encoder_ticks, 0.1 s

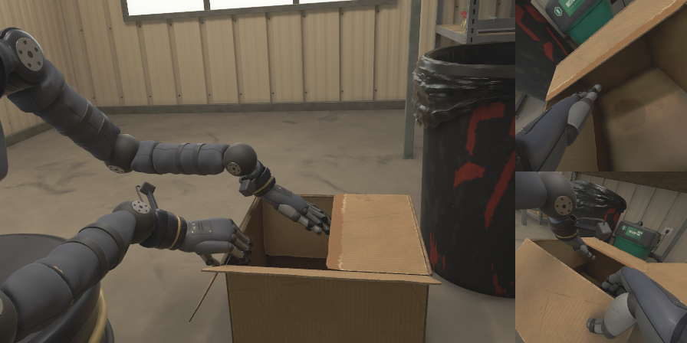R joints 47 0 -90 86 -7 -55 93, 462 229 245, 18 43 -88, 90 29 33, 38, tips 15 13 125, 21 67 126, 4 65 125, -12 65 122, -28 69 109. L joints 14 40 -16 90 26 -60 26, 560 384 197, -1 0 -100, -98 -18 1, 28, tips 56 -104 74, 26 -141 100, 5 -153 102, -17 -145 97, -40 -122 85. Torso joints 133. Camera 704 -515 700, -22 91 -34, 98 21 -7
2581,2051,1019,3032,1965,1422,3109,38,15,13,125,21,67,126,4,65,125,-12,65,122,-28,69,109,2203,2502,1871,3075,2349,1367,2342,28,56,-104,74,26,-141,100,5,-153,102,-17,-145,97,-40,-122,85,133

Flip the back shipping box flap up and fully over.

2581,2051,1018,3032,1966,1422,3109,36,15,13,125,21,67,126,4,60,125,-12,60,122,-28,63,109,2228,2485,1859,3035,2344,1381,2329,28,56,-104,74,26,-144,96,5,-153,102,-17,-145,97,-40,-123,85,133
